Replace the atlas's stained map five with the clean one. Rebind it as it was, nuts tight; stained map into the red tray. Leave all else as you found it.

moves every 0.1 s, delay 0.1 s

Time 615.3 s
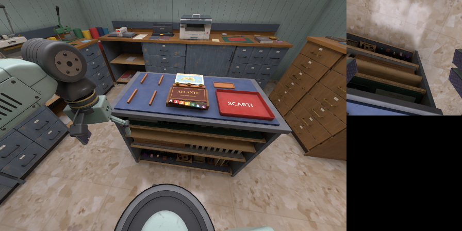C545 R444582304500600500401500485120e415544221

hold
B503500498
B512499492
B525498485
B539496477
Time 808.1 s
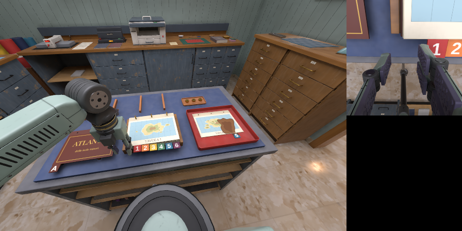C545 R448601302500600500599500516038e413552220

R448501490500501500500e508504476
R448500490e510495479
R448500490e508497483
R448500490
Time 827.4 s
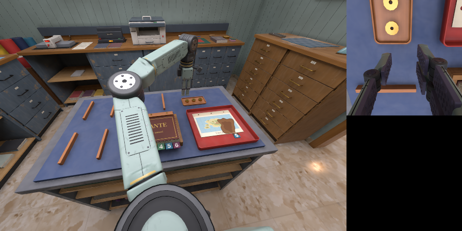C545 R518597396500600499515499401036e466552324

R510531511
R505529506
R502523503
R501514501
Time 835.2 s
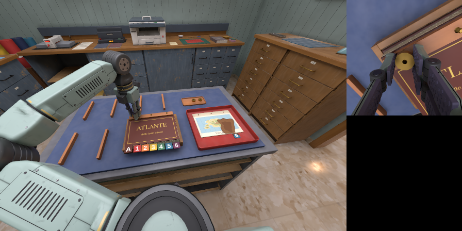C545 R451600349500600500589500455024e412556269

R500501501500564500500e501499501
R500501501500564500500
R500501501500564500500e500500500
R500501501500563500500e500499500
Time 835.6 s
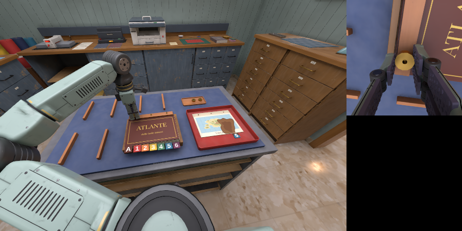C545 R451600349500600500521500402024e412556270

R500501500500563500500e500500500
R501501500500564500500e500499499
R501501500500564500500
R501501500500563500500e501499501
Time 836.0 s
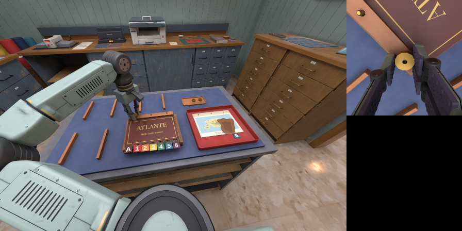C545 R451600349500600501437500423024e412556269

R501501500500563500500e501498501
R500501500500564500500
R500501500500561500500
R500501500500539500500
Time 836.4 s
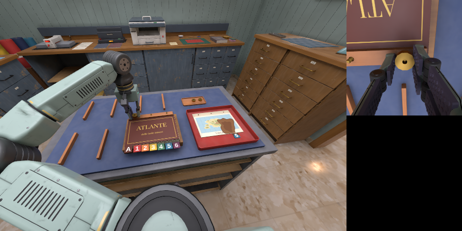C545 R451600349500600501400500500024e412557270

R500501500500516500500
hold
hold
R500501500500499500510
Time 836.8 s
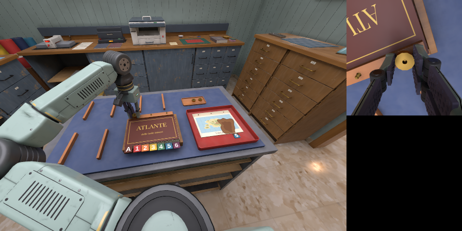C545 R451600349500600501403500524024e412560271

R500501500500499500509
hold
hold
R500499500500496500500
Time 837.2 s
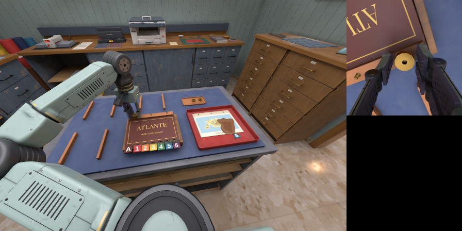C545 R451600349500600500403500524033e412560271

R500500500500475500500
R500500501500452500500
R500500501500440500500
R499499500500436500500e505479495
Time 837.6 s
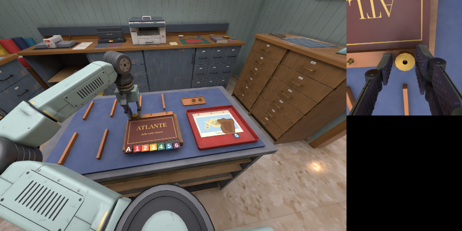C545 R451600350500600500402500480033e412558270

R499499500500436500500
R499499500500435500500
R499500500500437500500
R499500499500436500500e502491497
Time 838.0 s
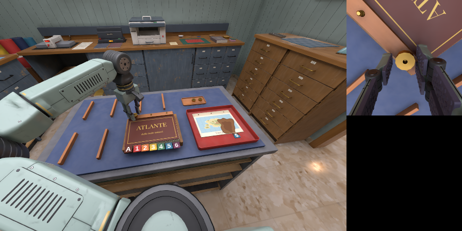C545 R451600350500600500455500411033e414549268

R500500499500437500500
R500500500500436500500e499502500
R500500500500437500500e500501500
R500500500500436500500e499503500
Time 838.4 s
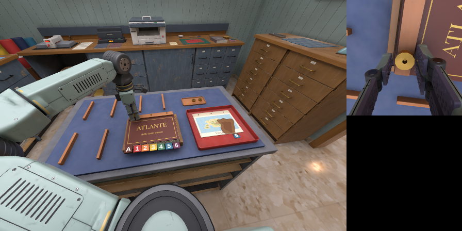C545 R451600349500600500542500409033e415546267

R500500499500437500500e500499499
R501500499500437500500e499502500
R500500499500435500500e500500500
R500500500500436500500e500501500
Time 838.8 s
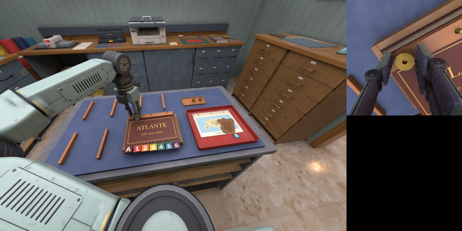C545 R451600349500600500597500476033e415547267

R500500500500436501500e500500500
R501500500500437500500e500501501
R501500500500437500500e500499500
R500500500500436500500e500501501
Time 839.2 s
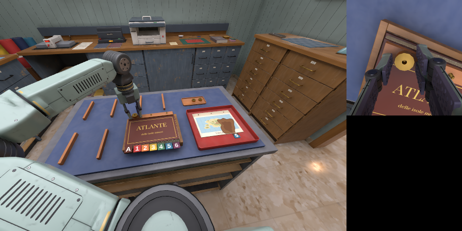C545 R451600349500600500579500561033e415547267

R500500500500437500500e500500500
R501500500500440500482e501498500
R500500500500460500500e500500500
hold
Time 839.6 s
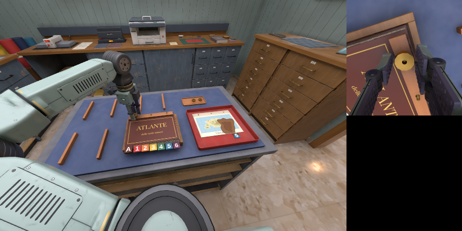C545 R451600349500600500507500600031e415546267

R500500500
hold
hold
hold
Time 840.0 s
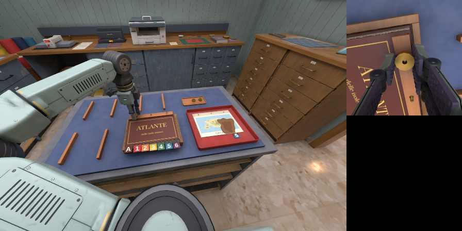C545 R451600349500600500501500600024e414547267

hold
R500500500500504500500
R500500500500525500500
R500500500500548500500
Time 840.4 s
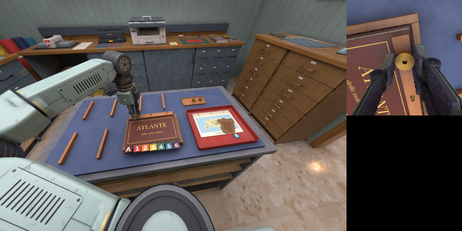C545 R451600349500600500506500600024e414547267

R500500500500560500500
R500500500500564500500
R499500500500563500500
R499500500500563500500e499505502
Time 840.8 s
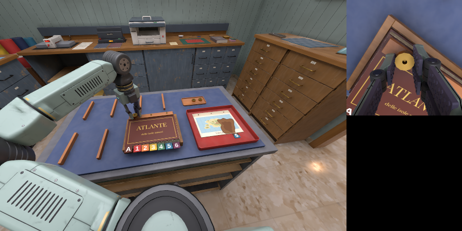C545 R451600349500600500579500562024e413553269

R499500500500563500500
R500500500500563500500e501499501
R500500501500564500500e501498501
R500500501500563500500
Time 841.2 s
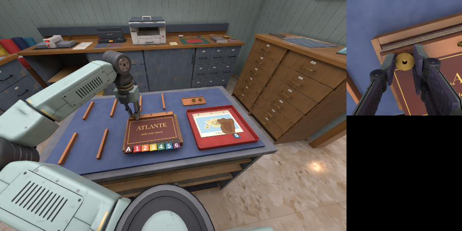C545 R451600349500600500598500478024e412556269

R500500501500565500500e500499500
R500500501500564500500
R500500501500564500500e501499501
R500500501500563500500e501497500
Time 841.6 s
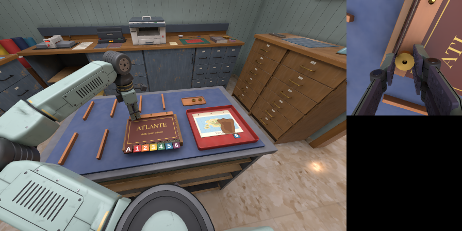C545 R451600349500600500543500410024e412556270

R500500500500564500500
R500500500500563500500e500498499
R500500500500564500500e501498501
R501500500500563500500e501496500
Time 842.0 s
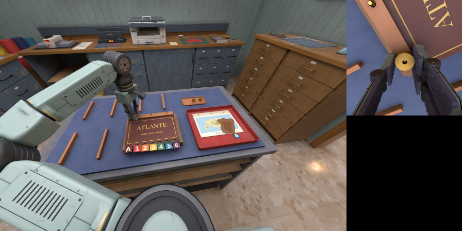C545 R451600349500600500456500410024e412556270

R501500500500564500500e501498501
R501500500500563500500
R500500500500564500500
R500500500500559500500
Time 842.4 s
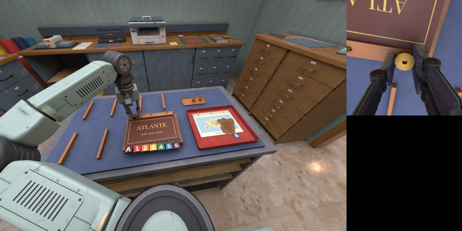C545 R451600349500600500402500478024e412556270

R500500500500539500500
R500500500500516500500
hold
hold
